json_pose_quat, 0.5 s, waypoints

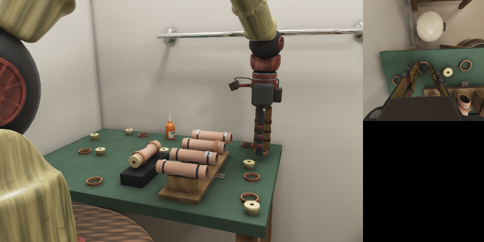R 586 -428 41, 1 1 -100, -92 38 0, 36. Camera -233 -183 336, 97 -3 -26, -4 -100 -2
{"arm": {"position": [0.586, -0.428, 0.041], "rotation": [0.005, -0.555, 0.832, 0.001], "gripper": 0.036}}

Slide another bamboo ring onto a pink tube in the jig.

{"arm": {"position": [0.574, -0.420, 0.062], "rotation": [0.296, -0.519, 0.777, 0.197], "gripper": 0.026}}
